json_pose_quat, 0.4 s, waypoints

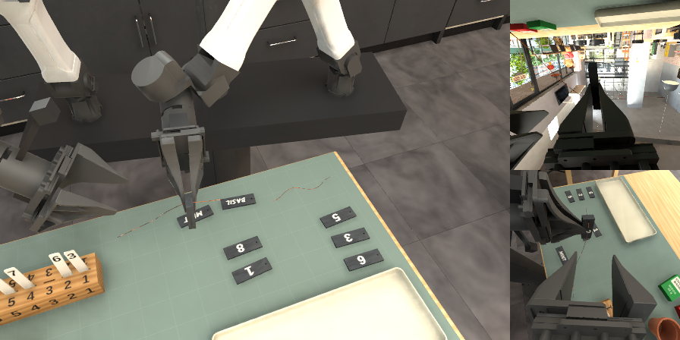R 437 -170 211, 16 76 -62, 98 -21 -1, 53. L 424 -70 145, 98 5 -19, -6 100 -5, 11. Camera 812 -21 666, -65 10 -76, 15 99 0
{"right": {"position": [0.437, -0.170, 0.211], "rotation": [0.275, -0.703, -0.563, -0.336], "gripper": 0.053}, "left": {"position": [0.424, -0.070, 0.145], "rotation": [0.638, -0.038, 0.769, -0.002], "gripper": 0.011}}

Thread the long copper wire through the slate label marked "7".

{"right": {"position": [0.438, -0.258, 0.187], "rotation": [0.194, -0.782, -0.475, -0.354], "gripper": 0.075}, "left": {"position": [0.418, -0.005, 0.131], "rotation": [0.480, -0.160, 0.862, -0.001], "gripper": 0.001}}
